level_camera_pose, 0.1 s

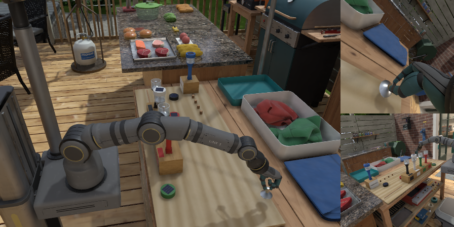R 358 780 697, 1 100 0, 99 -1 -11, 1, tips 13 30 104, 13 50 105, 6 37 58. Base. Camera 872, 0 55 84, 100 0 0
R590695424501600500599499489001t500500500i500500500m500500500 B500500500

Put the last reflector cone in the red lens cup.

R584681427500600500599500483001t501509497i501491497m500500498
